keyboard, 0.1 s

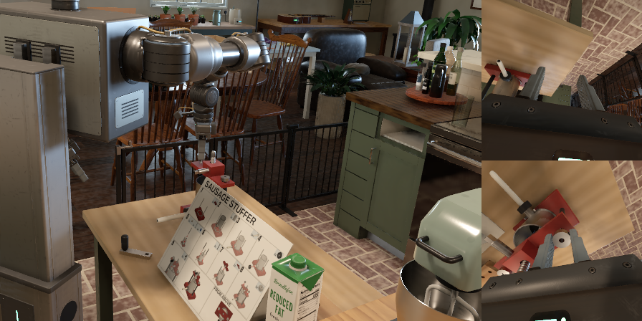R -92 623 1660, -1 100 -1, -12 1 99, 28. L -475 677 1551, 40 87 30, -61 0 80, 56. Base. Camera 852, 2 36 93, 100 -7 0

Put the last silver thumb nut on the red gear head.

R> f2 x28
